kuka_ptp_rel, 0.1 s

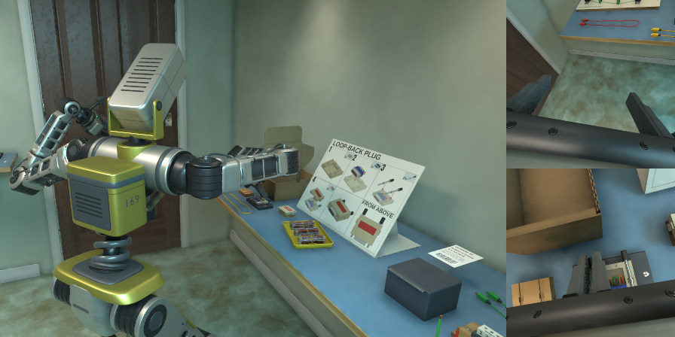R joints 90 23 -99 88 -124 89 105, 565 -137 31, 46 -33 -82, -59 -81 0, 7. L joints -20 59 75 134 -91 94 -18, 323 414 244, 80 -10 -59, -39 -83 -39, 110. Torso joints 321. Camera -662 -728 536, 85 44 -28, 47 -88 3

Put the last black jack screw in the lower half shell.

R: GRIP(21.5)
